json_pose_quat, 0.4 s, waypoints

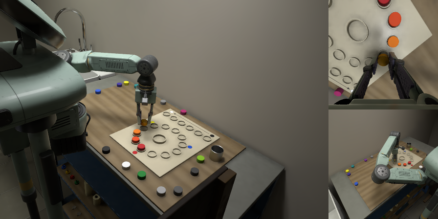R 574 7 68, 0 0 -100, -71 70 0, 28. Base. Camera -62 -680 678, 64 58 -51, 71 -70 9
{"arm": {"position": [0.574, 0.007, 0.068], "rotation": [0.002, 0.384, -0.923, 0.001], "gripper": 0.028}, "base": [0.000, 0.000, 0.000]}

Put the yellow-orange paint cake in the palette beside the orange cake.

{"arm": {"position": [0.574, 0.007, 0.044], "rotation": [0.002, 0.385, -0.923, 0.001], "gripper": 0.020}}
